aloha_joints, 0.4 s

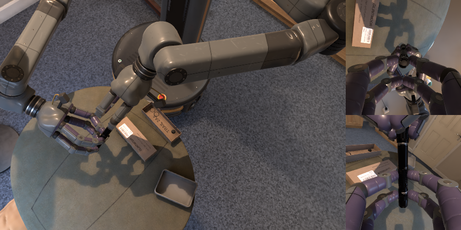R joints 50 -11 -34 51 85 -80 -18, 647 293 101, -31 88 -37, 74 46 48, 11, tips 22 -15 176, 22 15 175, -22 16 175, -22 -18 175. L joints -17 86 17 124 -108 57 49, 589 292 183, 59 -14 -80, 80 25 55, 15, tips 22 18 176, 22 -17 175, -22 -9 172, -22 7 172. Torso joints 537. Camera 731 563 894, -35 -19 -92, -67 74 10
[-0.303, 1.500, 0.289, 2.164, -1.880, 0.989, 0.851, 0.10, 0.022, 0.018, 0.176, 0.022, -0.017, 0.175, -0.022, -0.009, 0.172, -0.022, 0.007, 0.172, 0.868, -0.196, -0.593, 0.896, 1.484, -1.397, -0.310, 0.08, 0.022, -0.015, 0.176, 0.022, 0.015, 0.175, -0.022, 0.016, 0.175, -0.022, -0.018, 0.175, 0.537]

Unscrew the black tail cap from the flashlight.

[-0.238, 1.527, 0.234, 2.121, -1.833, 0.971, 1.625, 0.01, 0.022, 0.008, 0.172, 0.022, -0.002, 0.169, -0.022, -0.005, 0.170, -0.022, 0.003, 0.170, 0.867, -0.196, -0.595, 0.899, 1.481, -1.395, -0.306, 0.00, 0.022, 0.008, 0.164, 0.023, -0.020, 0.155, -0.021, -0.022, 0.153, -0.021, 0.017, 0.157, 0.537]
